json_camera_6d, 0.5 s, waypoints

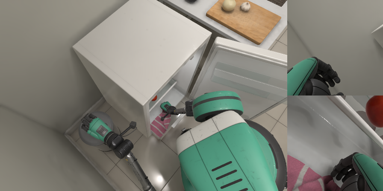R 184 128 1609, 16 36 92, -61 -70 38, 29, tips 14 25 124, 21 69 126, 4 69 125, -12 70 122, -28 72 110. L -238 116 871, -54 -11 83, 59 65 47, 20, tips 15 -29 125, 21 -64 125, 4 -64 125, -12 -65 122, -28 -68 109. Camera 1637, -5 -39 -92
{"right": {"position": [0.184, 0.128, 1.609], "rotation": [-0.778, 0.619, -0.107, -0.608, -0.699, 0.376], "gripper": 0.029, "thumb": [0.014, 0.025, 0.124], "index": [0.021, 0.069, 0.126], "middle": [0.004, 0.069, 0.125], "ring": [-0.012, 0.070, 0.122], "little": [-0.028, 0.072, 0.110]}, "left": {"position": [-0.238, 0.116, 0.871], "rotation": [0.596, -0.750, 0.286, 0.595, 0.652, 0.471], "gripper": 0.020, "thumb": [0.015, -0.029, 0.125], "index": [0.021, -0.064, 0.125], "middle": [0.004, -0.064, 0.125], "ring": [-0.012, -0.065, 0.122], "little": [-0.028, -0.068, 0.109]}}

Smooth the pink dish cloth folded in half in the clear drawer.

{"right": {"position": [0.186, 0.130, 1.609], "rotation": [-0.780, 0.617, -0.106, -0.609, -0.709, 0.356], "gripper": 0.031, "thumb": [0.015, 0.023, 0.125], "index": [0.021, 0.069, 0.126], "middle": [0.004, 0.069, 0.126], "ring": [-0.012, 0.070, 0.122], "little": [-0.028, 0.072, 0.110]}, "left": {"position": [-0.238, 0.116, 0.871], "rotation": [0.596, -0.750, 0.286, 0.595, 0.652, 0.471], "gripper": 0.020, "thumb": [0.015, -0.029, 0.124], "index": [0.021, -0.064, 0.125], "middle": [0.004, -0.064, 0.126], "ring": [-0.013, -0.065, 0.122], "little": [-0.028, -0.068, 0.109]}}
